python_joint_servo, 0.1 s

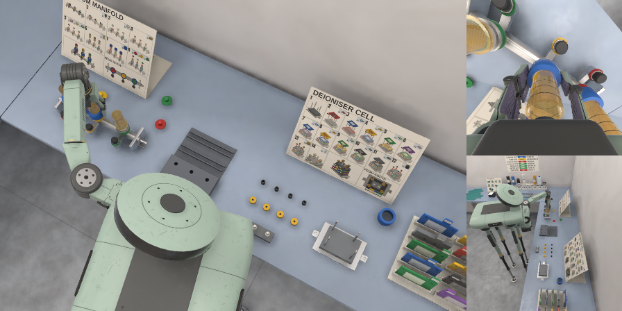R joints -89 103 87 68 79 97 0, 590 503 109, 0 0 -100, -34 94 0, 55. Torso joints 602. Base. Camera -153 -246 1771, 38 12 -92, 25 -97 -2
arm.servo_j([-1.557, 1.793, 1.516, 1.195, 1.381, 1.700, -0.001])
arm.gripper.move(0.055)
torso.move(0.602)
base.move(0.000, 0.000, 0.000)

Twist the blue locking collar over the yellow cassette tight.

arm.servo_j([-1.559, 1.779, 1.496, 1.197, 1.400, 1.714, 0.461])
arm.gripper.move(0.047)
